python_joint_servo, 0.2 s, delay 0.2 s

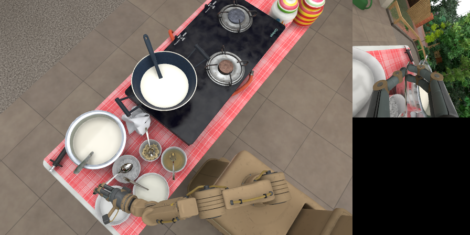R joints -50 61 75 -134 42 154, 505 362 884, 89 29 -36, 44 -27 86, 0, tips 0 -14 122, 10 0 117, -10 -4 114. Torso joints 372. Camera 286 229 1817, 18 -25 -95, -78 -63 2
arm.servo_j([-0.877, 1.060, 1.314, -2.334, 0.731, 2.688])
arm.gripper.move(0.000)
arm.move_thumb(0.000, -0.014, 0.122)
arm.move_index(0.010, 0.000, 0.117)
arm.move_middle(-0.010, -0.004, 0.114)
torso.move(0.372)

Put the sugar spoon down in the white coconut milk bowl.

arm.servo_j([-0.867, 1.165, 1.309, -2.528, 0.747, 2.849])
arm.move_thumb(0.000, 0.001, 0.114)
arm.move_index(0.010, -0.009, 0.112)
arm.move_middle(-0.010, -0.012, 0.109)
